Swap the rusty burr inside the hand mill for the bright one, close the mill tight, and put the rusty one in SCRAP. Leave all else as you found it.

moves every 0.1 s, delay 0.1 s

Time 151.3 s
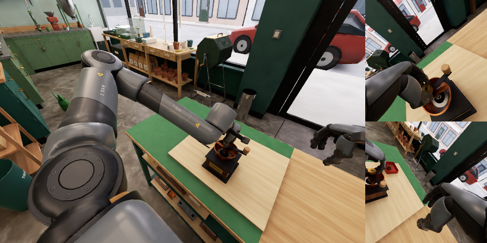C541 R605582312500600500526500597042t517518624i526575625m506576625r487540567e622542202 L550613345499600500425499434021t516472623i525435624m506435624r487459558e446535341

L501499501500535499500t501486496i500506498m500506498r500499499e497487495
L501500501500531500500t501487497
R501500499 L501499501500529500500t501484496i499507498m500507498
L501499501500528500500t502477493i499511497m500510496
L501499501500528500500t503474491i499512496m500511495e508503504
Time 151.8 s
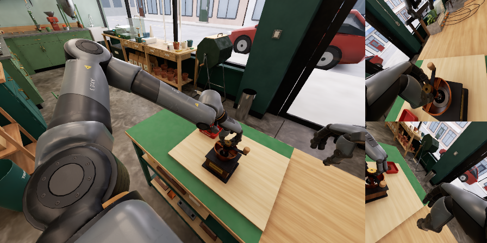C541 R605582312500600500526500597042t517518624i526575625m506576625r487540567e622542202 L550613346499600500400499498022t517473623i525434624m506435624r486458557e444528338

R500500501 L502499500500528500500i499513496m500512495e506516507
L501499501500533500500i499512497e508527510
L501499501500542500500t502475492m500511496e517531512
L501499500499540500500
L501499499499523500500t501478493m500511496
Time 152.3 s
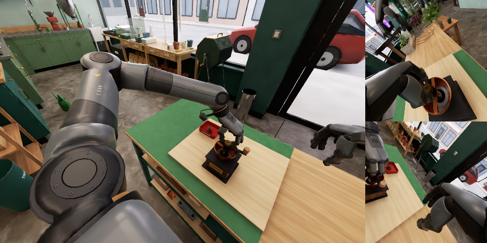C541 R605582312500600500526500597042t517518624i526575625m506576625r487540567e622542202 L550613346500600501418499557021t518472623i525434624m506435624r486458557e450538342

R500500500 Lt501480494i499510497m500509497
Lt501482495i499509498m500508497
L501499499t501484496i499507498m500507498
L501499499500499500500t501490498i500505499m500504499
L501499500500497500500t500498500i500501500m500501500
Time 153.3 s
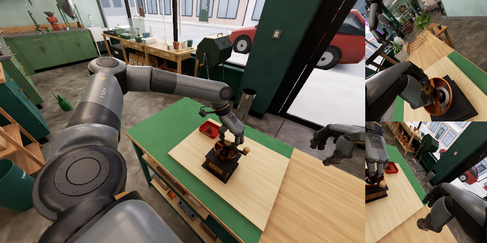C541 R605582312500600500526500597042t517518624i526575625m506576625r487540567e621542202 L550613346500600500419500559027t517476624i525432625m506433625r486458557e450539343

L499499500500464500500t500504500r500502506
L500500499499466499500r500502507
L500500499499469499500r500501506
L500501499500469500500m500499500r500500504e492498497
L500501499500466500500r500500503
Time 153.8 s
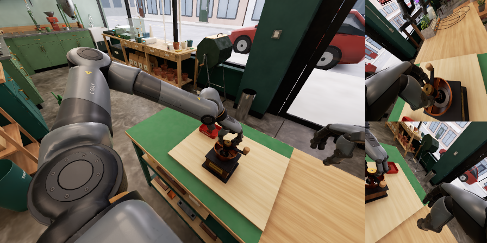C541 R605582312500600500526500597042t517518624i526575625m506576625r487540567e622542202 L550613346499600500400499500035t517480624i526427625m506428625r487460564e442533339

L501499499500463499500t500499500
L501499501500459499500
L501500501500454499500
L501500500500448499500e533506511
L501500501500445500500
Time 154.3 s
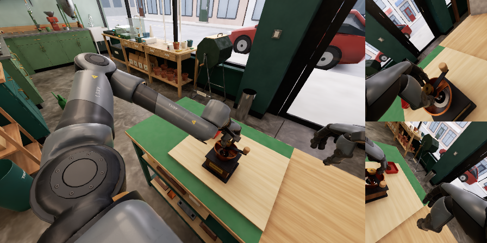C541 R605582312500600500526500597042t517518624i526575625m506576625r487540567e622541202 L550613346500600500427500432035t517479624i526427625m506427625r487460567e445537341

L501500501500445500500
L500500500500446501500e551506506
L500500500499445501500
L500500499499445501500e547507499
L500500498499451501500e541497495
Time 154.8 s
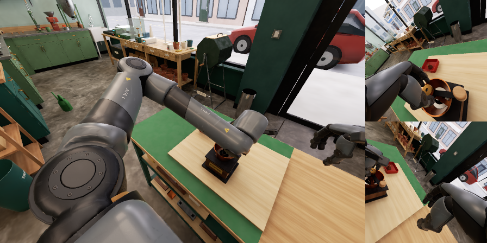C541 R605582312500600500526500597042t517518624i526575625m506576625r487540567e621542202 L550613346501600500522500403035t517479624i526427625m506427625r487460567e470541345

L500499499500471501500
hold
hold
hold
hold
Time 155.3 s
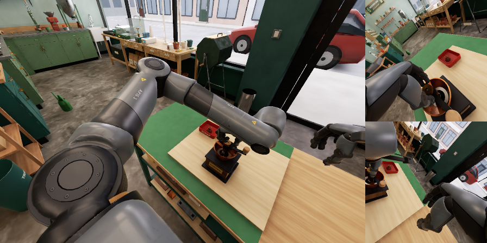C541 R605582312500600500526500597042t517518624i526575625m506576625r487540567e621541202 L550613346500600500564500423035t517479624i526427625m506427625r487460567e480540344

hold
L501501499
L501501499
hold
hold
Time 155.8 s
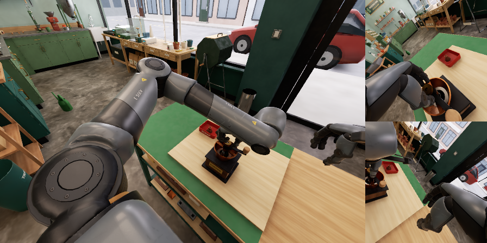C541 R605582312500600500526500597042t517518624i526575625m506576625r487540567e621541202 L550613346500600500563500423035t517479624i526427625m506427625r487460567e481540344

Lt500496500i500504500m500504500
L500500500500502500500t500494500i499505500m500506500
Lt500494500i499505500
L499500500500502500500t500498500m500502500
L499500500500503500500t501490497i500505499m500504498r500500499
L500500500500505500500t502475491i499511496m500511495r500500497
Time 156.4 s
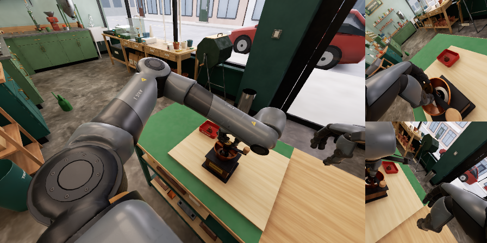C541 R605582312500600500526500597042t517518624i526575625m506576625r487540567e621541202 L550613346500600500561500421026t517475624i525432625m506432625r487460567e480540344

L500500500500508500500t504465485i499517494m500516493
L499499501500513500500t504466485i499517494r500500497e493494500
L499499501500529500500t504465485i499518494m500517493r500500497
L499499501500546500500r500500497
L500499502500553499500t503468487i499517495m500516494r500500497e454492500
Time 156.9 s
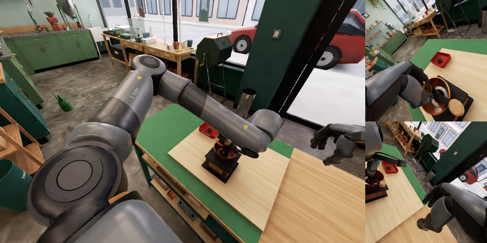C541 R605582312500600500526500597042t517518624i526575625m506576625r487540567e621542202 L550613346500600500538500407020t517471623i525434624m506434624r487460563e475538345

L500499502501555499500t502471489i499515496m500514495r500500497
L500499501501555500500t502474491i499512497m500511496
L501499501501555500500t501479493i499509497m500508497r500499498e453493490
L501499501500555499500t501484495i500507498m500506497r500499498
L500499501500554499500t500488497i500505499m500504499
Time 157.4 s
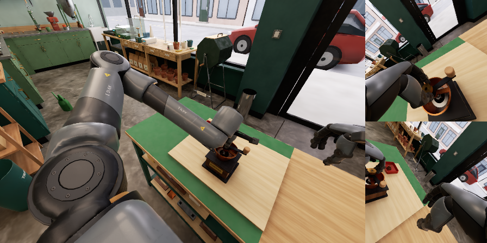C541 R605582312500600500526500597042t517518624i526575625m506576625r487540567e622541202 L550613346499600500440499420021t517472623i525434624m506435624r487459559e450535342

L501499501500545499500t500489497r500499499e486488492
L502499501500535499500t500484496i499508498m500507498
L502499501500531500500t501480494i499509497m500508497r500499499
R501501499 L502499501500530500500
L502499501500529499500t501479494i499510498m500509497
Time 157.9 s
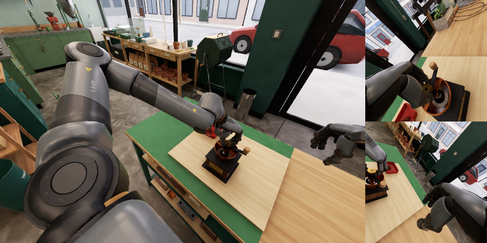C541 R605582312500600500526500597042t517518624i526575625m506576625r487540567e622541202 L550613346499600500401499487022t517473623i525434624m506435624r487458557e443529338

L502498501501528499500t501478493i499510497e508504504
L502498500501528500500t501477493m500509497e507515507
R500500501 L501499500500533501500t501479494i499510497e509526510
L501499500500541500500t501481495i499509498m500508497e517531512
L502498500499540499500t501483495i499508498m500507497
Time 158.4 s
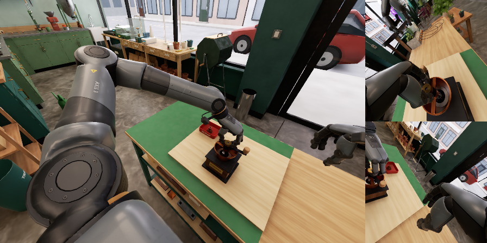C541 R605582312500600500526500597042t517518624i526575625m506576625r487540567e622542202 L550614346499600501409499542021t517472623i525434624m506435624r486458556e448534341

L502498499499523500500t500484496m500506498
L502498499499507500500t500486496i500507498m500505498
Lt500487496i500506498
Lt499488497m500504499
Lt500493498i500503499m500503499
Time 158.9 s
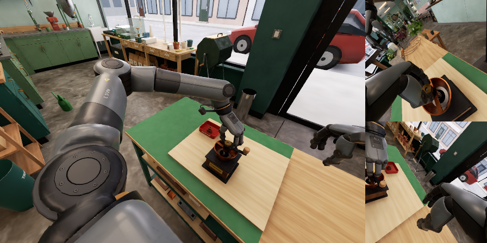C541 R605582312500600500526500597042t517518624i526575625m506576625r487540567e622542202 L550614346500600500431500572022t517473624i525434624m506435624r486458556e454541344

L501499499500498500500t500499500i500501500m500501500
L501499499500494500500t500501500i500499500m500499500
L501499499500489500500t500501500i500498500m500498500
L500499500500482500500t500501500i500498500m500497500
L500500500500472500500t500501500i500497500m500497500e484485493
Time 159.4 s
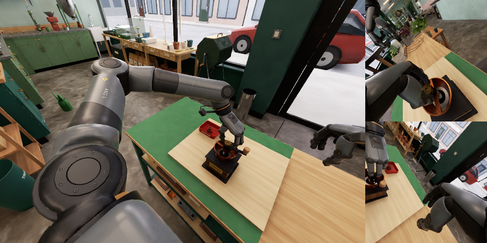C541 R605582312500600500526500597042t517518624i526575625m506576625r487540567e621542202 L550614346500600500424500566026t517476624i525433624m506434625r486458556e452540343

L500500500500465500500t500504500i500495500m500495500r500501503
L500499500500465500500r500502506
L499500499500467500500t500502500m500497500r500503507
L500500499500468499500r500501506
L500500499500469499500r500500505e493500497
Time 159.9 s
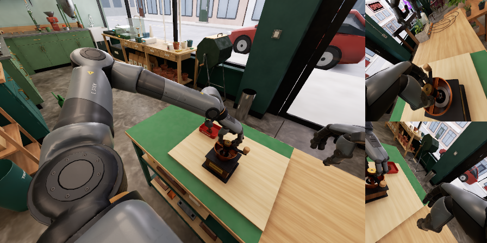C541 R605582312500600500526500597042t517518624i526575625m506576625r487540567e622542202 L550613346499600500401499511035t517479624i526427624m506428625r487460561e444533340

L500500499500467500500
L501500500500463500500
L501500501500459499500
L501500501500453499500e520507508
L501500500500448499500
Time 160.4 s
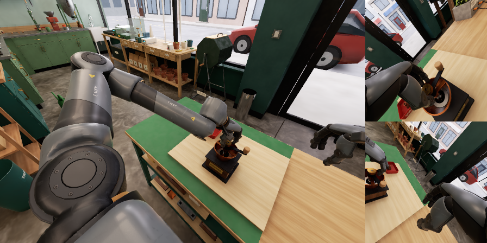C541 R605582312500600500526500597042t517518624i526575625m506576625r487540567e622541202 L550613346499600500416499446035t517479624i526427624m506428625r487460566e443536340

L501499500500446499500
L501500500500446500500
L500500501500445501500e553506506
L500500500499445501500
L500500499499445501500e546507499
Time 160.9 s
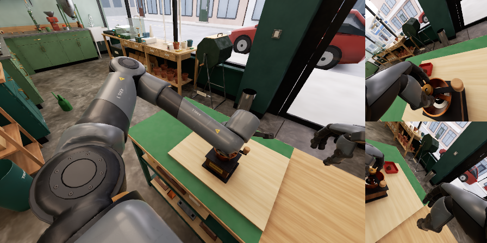C541 R605582312500600500526500597042t517518624i526575625m506576625r487540567e621541202 L550613346501600500501500400035t517479624i526427624m506428625r487460566e465540345

L500501499499451501500e541497495
L500499499500472501500
L500499499500490501500
hold
hold
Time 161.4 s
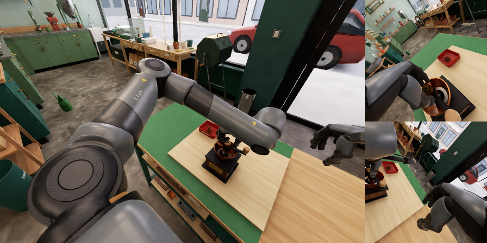C541 R605582312500600500526500597042t517518624i526575625m506576625r487540567e621542202 L550613346500600500564500423035t517479624i526427624m506428625r487460566e480541344

hold
Lt500498500m500501500
L500500499500501500500t500494500i500504500m500506500
L500500500500502500500t500494500
L499500500500503500500t500494500i500504500m500506500
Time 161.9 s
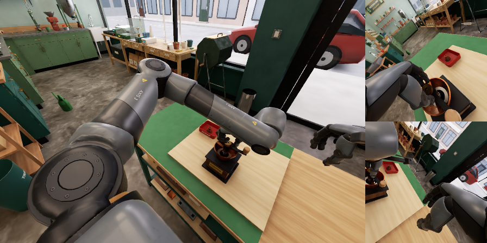C541 R605582312500600500526500597042t517518624i526575625m506576625r487540567e621542202 L550613346500600500563500423032t517477624i526428624m506429625r487460566e481541344

L499500500500503500500t500500499i500504500
L499500500500503500500t500499499i500502500m500501499
L500500500500504500500t501485496i500505499m500507497r500500499
L500500500500507500500t503471491i499511497m500512495r500500497
L500499500500513500500t504462484i499517494m500517492e493493500
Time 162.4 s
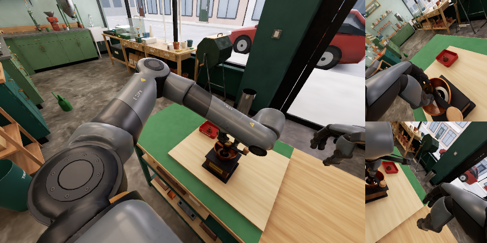C541 R605582312500600500526500597042t517518624i526575625m506576625r487540567e621542202 L550613346500600500558500419023t517474623i525433624m506435624r487460566e480541344

L500499501500529500500t504465484r500500497
L500499502500546500500t504467486i499516495m500517493r500500497
L500499502501553499500t503473490i499512496m500514494
L500499502501555499500t503474491m500514495r500500497e449493497
L500499501500555500500t503478493i499509498m500511496r500500497
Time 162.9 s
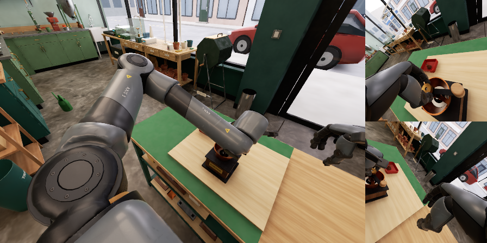C541 R605582312500600500526500597042t517518624i526575625m506576625r487540567e622542202 L550614346500600500498500400020t516471623i525434624m506435624r487460561e466538345

L501499501500555500500t502483495i499507498m500509497
L501499500501555499500t502486497i500505499m500507498r500499498e461492488
L500499500500553499500t501488497i500504499m500506498r500499498
L501499499500545500500t501489497
L502499499500536499500r500499499e497488496
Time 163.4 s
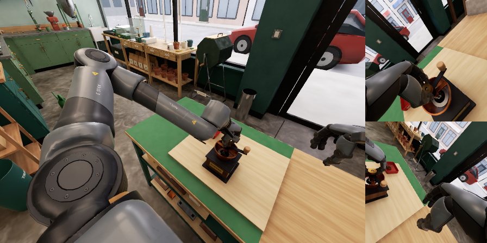C541 R605582312500600500526500597042t517518624i526575625m506576625r487540567e622542202 L550613346499600500413499450021t517472624i525433624m506435625r487459558e444533340

L502499499500531499500
R501500499 L501499500500529500500t501483495i499507498m500508497r500499499
L501499500500528500500t502480494i499508498m500510496
L502499499500528500500t502478493i499509497e509504504
L502499499500528500500m500510496e507516507
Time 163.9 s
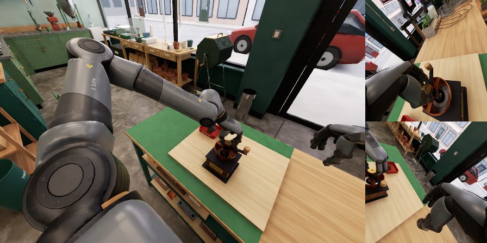C541 R605582312500600500526500597042t517518624i526575625m506576625r487540567e622542202 L550614346500600500400500509021t517472623i525434624m506435624r486458556e446528339

L501499499500533501500e510527510
L501499499501542501500i499508498e518532512
R500500500 L500498498500540500500
L500498498499523499500t502477493i499509498m500510496
R500500499 Lt502478493
